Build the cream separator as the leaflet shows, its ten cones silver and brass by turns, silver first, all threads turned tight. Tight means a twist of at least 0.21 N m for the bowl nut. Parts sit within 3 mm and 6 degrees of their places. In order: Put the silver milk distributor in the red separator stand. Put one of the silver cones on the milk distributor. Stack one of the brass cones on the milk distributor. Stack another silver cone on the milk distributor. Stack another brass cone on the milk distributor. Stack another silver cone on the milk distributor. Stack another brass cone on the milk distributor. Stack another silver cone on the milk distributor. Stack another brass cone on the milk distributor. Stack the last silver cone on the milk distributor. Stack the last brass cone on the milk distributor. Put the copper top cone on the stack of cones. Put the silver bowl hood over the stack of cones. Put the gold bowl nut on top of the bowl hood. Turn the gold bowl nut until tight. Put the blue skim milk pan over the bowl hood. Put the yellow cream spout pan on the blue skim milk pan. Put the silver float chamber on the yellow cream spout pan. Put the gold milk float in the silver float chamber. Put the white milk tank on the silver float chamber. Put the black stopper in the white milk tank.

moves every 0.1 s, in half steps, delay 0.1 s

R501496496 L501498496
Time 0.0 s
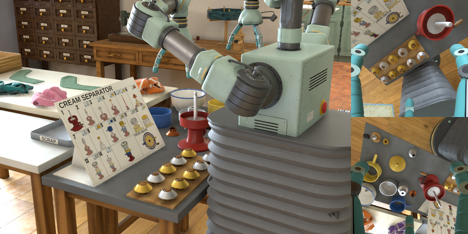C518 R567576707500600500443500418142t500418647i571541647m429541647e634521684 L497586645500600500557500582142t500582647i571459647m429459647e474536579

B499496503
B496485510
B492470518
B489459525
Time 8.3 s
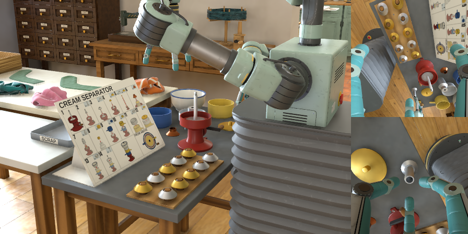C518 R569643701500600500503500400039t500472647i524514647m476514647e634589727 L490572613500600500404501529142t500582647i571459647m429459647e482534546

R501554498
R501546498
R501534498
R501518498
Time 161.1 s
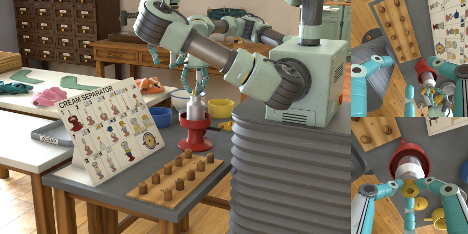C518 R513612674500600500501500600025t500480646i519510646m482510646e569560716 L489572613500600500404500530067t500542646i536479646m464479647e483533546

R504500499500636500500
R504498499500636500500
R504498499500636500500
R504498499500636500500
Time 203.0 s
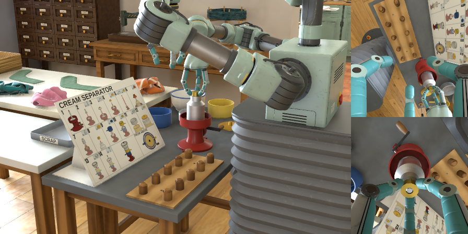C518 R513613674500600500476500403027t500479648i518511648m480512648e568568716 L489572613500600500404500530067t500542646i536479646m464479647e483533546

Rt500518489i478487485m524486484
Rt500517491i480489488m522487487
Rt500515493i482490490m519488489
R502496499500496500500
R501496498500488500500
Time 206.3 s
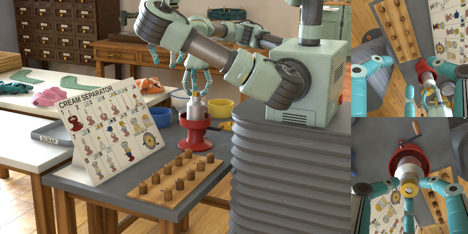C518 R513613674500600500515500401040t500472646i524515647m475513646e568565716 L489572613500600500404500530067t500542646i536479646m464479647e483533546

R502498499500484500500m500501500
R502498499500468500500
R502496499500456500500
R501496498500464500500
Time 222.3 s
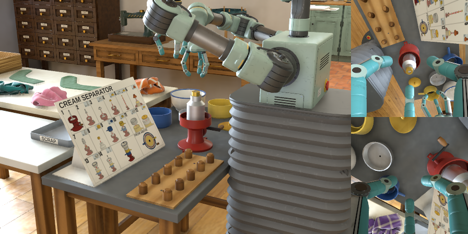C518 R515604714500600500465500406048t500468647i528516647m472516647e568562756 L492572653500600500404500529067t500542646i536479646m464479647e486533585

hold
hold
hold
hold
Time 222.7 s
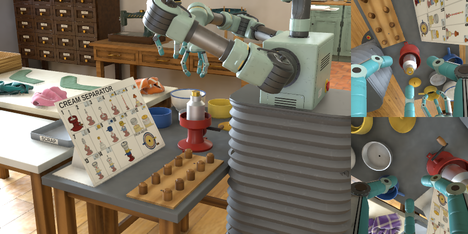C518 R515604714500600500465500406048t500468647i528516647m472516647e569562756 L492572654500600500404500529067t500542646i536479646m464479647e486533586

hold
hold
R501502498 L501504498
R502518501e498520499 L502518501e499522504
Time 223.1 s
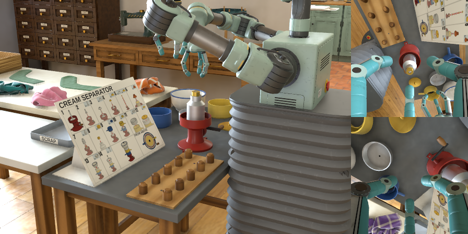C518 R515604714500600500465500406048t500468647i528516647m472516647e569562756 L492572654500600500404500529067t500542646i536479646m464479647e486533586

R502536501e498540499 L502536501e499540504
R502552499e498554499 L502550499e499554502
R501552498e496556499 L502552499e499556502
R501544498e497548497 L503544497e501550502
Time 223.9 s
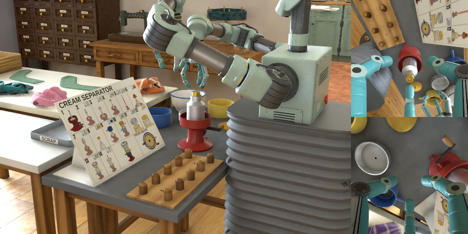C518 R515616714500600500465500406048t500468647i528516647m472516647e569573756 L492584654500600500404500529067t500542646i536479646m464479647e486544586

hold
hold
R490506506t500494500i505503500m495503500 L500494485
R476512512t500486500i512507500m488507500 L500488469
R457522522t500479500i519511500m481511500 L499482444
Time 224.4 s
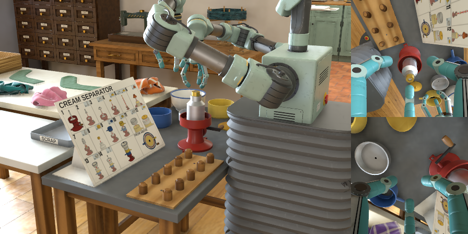C518 R514616715500600500465500406053t500465647i530517647m470518647e568574756 L492583653500600500404500529067t500542646i536479646m464479647e486544584

R440530530t500475500i523514500m477513500 L498476423
R425540540500502500500t500474500i525515500m475514500 L497472404
R415546546t500476500i524514499m476513499 L497468394
R408548550t500482500 L497466387
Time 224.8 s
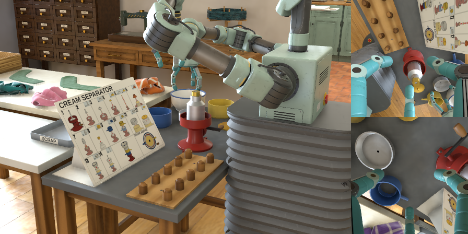C518 R503622721501600500465500406114t500435647i556532648m444532648e563576753 L491579640500600501404500529067t500542646i536479646m464479647e488542570

R406548551m491505499 L497466387
R407550552501502502500 L499468396498500499500
R410548550 L499472411
R419544547 L499478434
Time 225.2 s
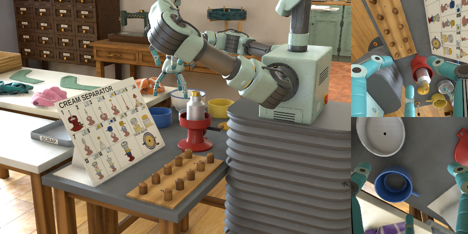C518 R487631730501600499464500407142t500421647i568539647m431539646e554580745 L490574621500600501404500529067t500542646i536479646m464479647e493541554

R429538541 L500484454
R446528531 L502492476
R463518521
R480508511
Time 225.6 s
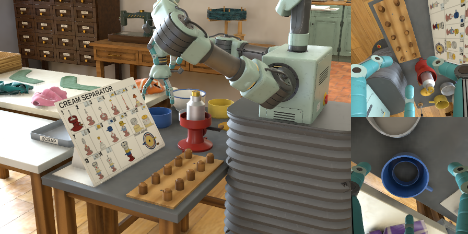C518 R475638737501600500464500407142t500421647i568539647m431539646e545582735 L489572613500600500404500529067t500542646i536479646m464479647e496541549

L504496501
hold
hold
hold
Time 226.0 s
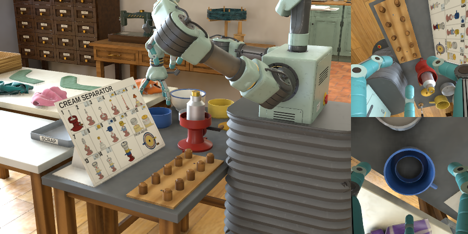C518 R473639738500600500464500407142t500421647i568539647m431539646e544583734 L489572613500600500404500529067t500542646i536479646m464479647e496541549

hold
hold
R506498500
R508498502 L503498503
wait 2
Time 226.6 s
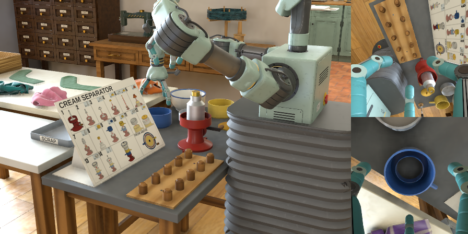C518 R473639738500600500464500407142t500421647i568539647m431539646e544583735 L489572613500600500404500529067t500542646i536479646m464479647e496540549

hold
hold
R503510497
R503524497
R503542497
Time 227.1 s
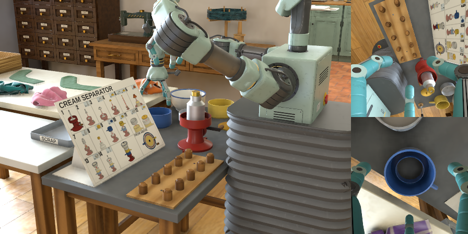C518 R473640738500600500464500407142t500421647i568539647m431539646e544584735 L489572613500600500404500529067t500542646i536479646m464479647e496540549

R504552499
R504558499
R504558499
R502548499
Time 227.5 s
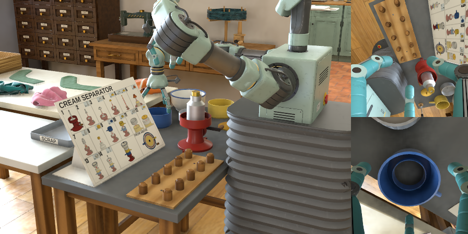C518 R473650737500600500464500407142t500421647i568539647m431539646e544590735 L489572613500600500404500529067t500542646i536479646m464479647e496540549

R504536499
R504520501
hold
hold
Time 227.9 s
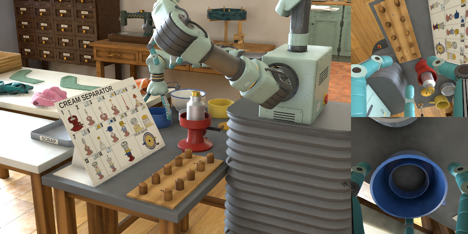C518 R473655738500600500464500407142t500421647i568539647m431539646e544593734 L489572613500600500404500529067t500542646i536479646m464479647e496540549

hold
Rt500504500i496498500m504498500
Rt500512500i490494500m511494500
Ri490494500
Rt500509499i490494500m510494500
Rt500505499i496498500m504498500
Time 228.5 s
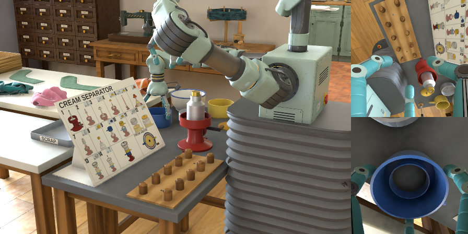C518 R473655738500600500464500407121t500432647i559534647m441534647e544593734 L489572613500600500404500529067t500542646i536479646m464479647e496540549

Rt500498501i494497501m506497501
Rt500507503i482490502m518490502
Rt500518503i470483500m530483500
R504494499t500522502i468482499m531483499
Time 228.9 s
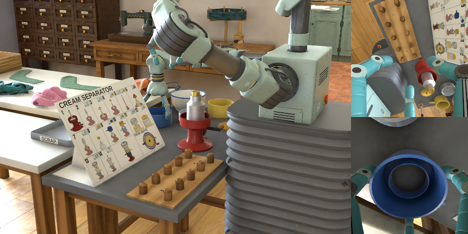C518 R473655738500600500464500407117t500431648i557532647m443532647e544593734 L489572613500600500404500529067t500542646i536479646m464479647e496540549

R504480499i469483499
R505458497
R509426490
R516402479
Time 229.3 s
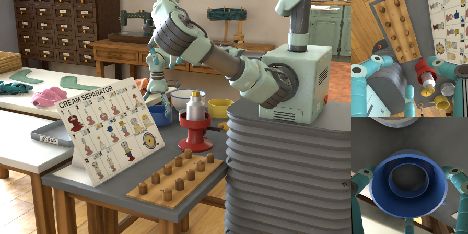C518 R474650737500600500464500407117t500432648i557532647m443532647e545590735 L489572613500600500404500529067t500542646i536479646m464479647e496540549

R526386464
R536380452
R544382437i470482499
R548388428e516446510
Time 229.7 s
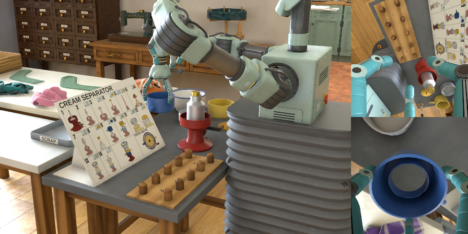C518 R478631730500600500464500407117t500432648i557532647m443532647e549578739 L489572613500600500404500529067t500542646i536479646m464479647e496540549

R554396421e516450509
R558402416
R561406413
R562412409
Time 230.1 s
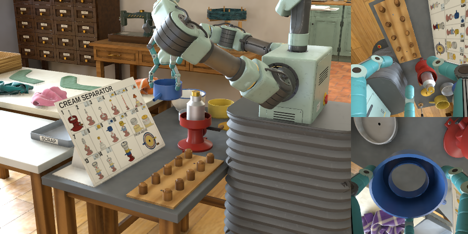C518 R487614715499600500464500407117t500431648i557532647m444532647e552569741 L489572613500600500404500529067t500542646i536479646m464479647e496540549

R563418405
R566424402i470481498m529483498
R567430398
R569436396
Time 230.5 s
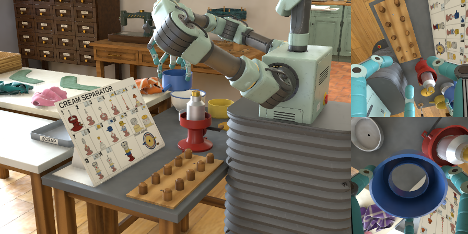C518 R498601698500600500464500407117t500431648i557532647m444532647e552561739 L489572613500600500404500529067t500542646i536479646m464479647e496540549

R569444396
R569458398
R561476411
R550496429
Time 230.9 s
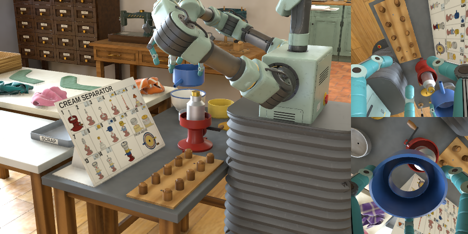C518 R509593680500600501464500407117t500431648i557532647m444531647e549557733 L489572613500600500404500529067t500542646i536479646m464479647e496540549

R534514451
R522522473i470481499m529482499
R511518489
R507508496498500499500
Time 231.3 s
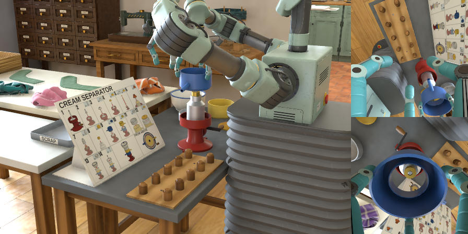C518 R513597674500600500464500407116t500431648i557532647m444531647e546560731 L489572613500600500404500529067t500542646i536479646m464479647e496540549

hold
hold
R502496501
hold
R502502501
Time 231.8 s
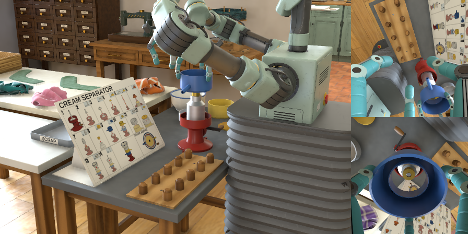C518 R513597673500600500464500407116t500431648i557532647m444531647e546561731 L489572613500600500404500529067t500542646i536479646m464479647e496540549

R502514501
R502532501i471480498m528482498
R502554501e488552505
R502570501
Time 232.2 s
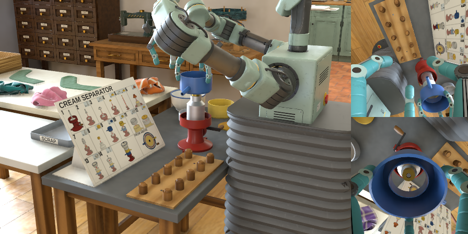C518 R513601673500600500464500407117t500431648i558531647m444531647e545565732 L489572613500600500404500529067t500542646i536479646m464479647e496540549

R502582501
R502582501
R504578501
R504566499
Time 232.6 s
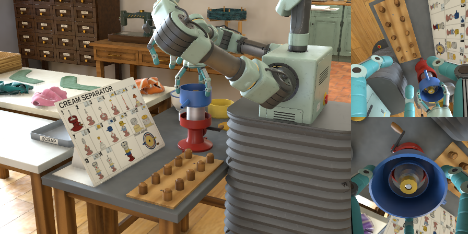C518 R512615673500600500464500407117t500431648i558531647m444531647e544577733 L489572613500600500404500529067t500542646i536479646m464479647e496540549

R504548499m527481498
R504534501
R502524501
R502516501
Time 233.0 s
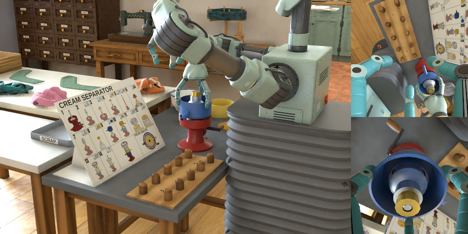C518 R513624673500600500464500407117t500431648i558531647m444531647e544583734 L489572613500600500404500529067t500542646i536479646m464479647e496540549

R502508501
hold
R504498501
hold
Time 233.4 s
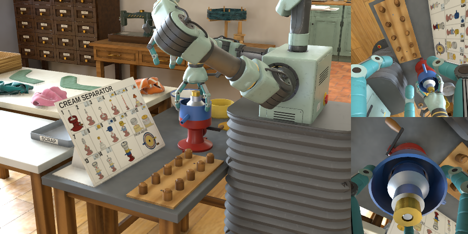C518 R513626673500600500464500407117t500431648i558531647m444531647e544584734 L489572613500600500404500529067t500542646i536479646m464479647e496540549

hold
Rt500511502i485489501m514490501
Rt500501500i500500501m500500501
Rt500499500i501501500m499501500
Rt500498500i502501500m498501500
Rt500497500i503501500m497501500
Rt500493500i507504500m492505500
Rt500492500i509506500m491506500
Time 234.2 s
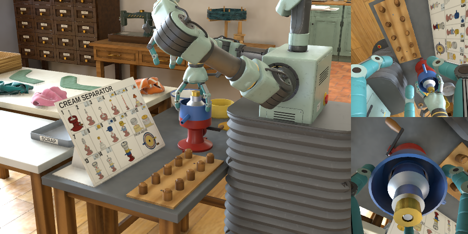C518 R513626673500600500464500407125t500427648i561533647m440533647e544584734 L489572613500600500404500529067t500542646i536479646m464479647e496540549

Rt500495499i506505499m493506499
hold
R502498501i500501500
Ri500501500
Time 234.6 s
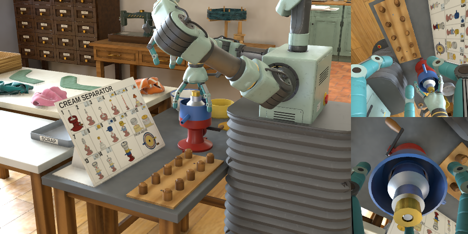C518 R513626673500600500464500407141t500421647i568539646m432539647e544584734 L489572613500600500404500529067t500542646i536479646m464479647e496540549

hold
R502488501
R504472501
R504450501
R504430501
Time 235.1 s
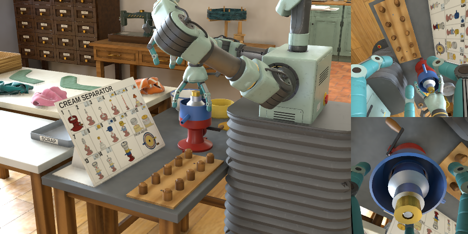C518 R513624673500600500464500407142t500421646i568539647m432539646e544581734 L489572613500600500404500529067t500542646i536479646m464479647e496540549

R503424503
R505432505
R509452519500496500500
R514472539500494500500
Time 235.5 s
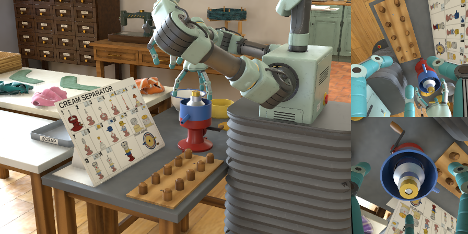C518 R513612674500600500464500407142t500421646i568539647m432539646e545572734 L489572613500600500404500529067t500542646i536479646m464479647e496540549

R524490564500492500500
R532506589500490500500
R538516605500486500500
R542524615500484500500
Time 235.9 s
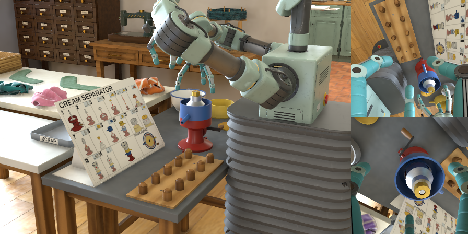C518 R517611685500600500469500405142t500421646i568539647m432539646e554572744 L489572613500600500404500529067t500542646i536479646m464479647e496540549

R543528617500484500500
R543530619500484500500e596524575
R543532619502484501500
R543534619502484501500
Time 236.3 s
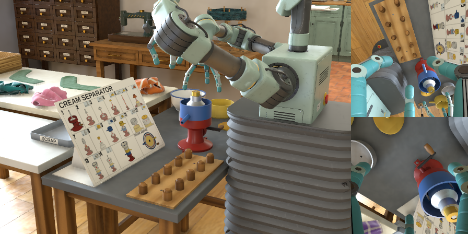C518 R524616705500600499478499402142t500421646i568539647m432539646e571575758 L489572613500600500404500529067t500542646i536479646m464479647e496541549

R543536617502484501500
R543536617500486500500
R541536617500486500500
R541536617500486500500
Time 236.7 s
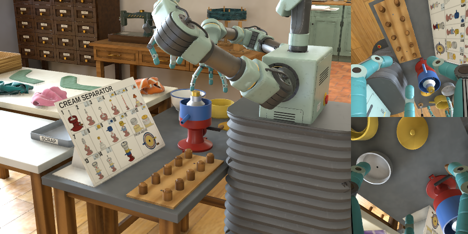C518 R531622726500600499487499401142t500421646i568539647m432539646e590579766 L489572613500600500404500529067t500542646i536479646m464479647e496541549

R541538617502484501500
R541538617502484501500
R541540617502484501500
R542540615502484501500
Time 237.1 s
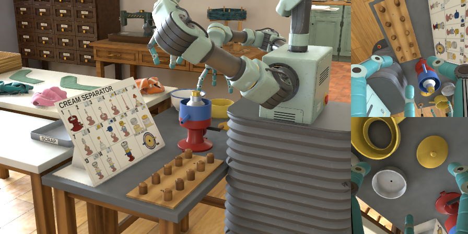C518 R538629746500600499497499400142t500421646i568539647m432539646e606581770 L489572613500600500404500529067t500542646i536479646m464479647e496541549

R539538610502484501500
R536534599501486498500
R530526581501490498500
R521520560500492500500
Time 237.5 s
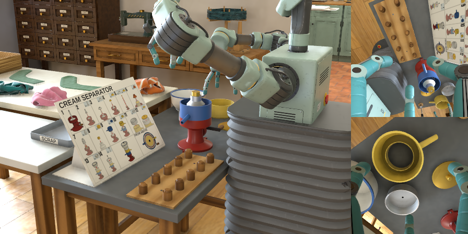C518 R545636765500600499506499400142t500421646i568539647m432539646e616584771 L489572614500600500404500529067t500542646i536479646m464479647e496541549

R515510537
R508504517
hold
hold
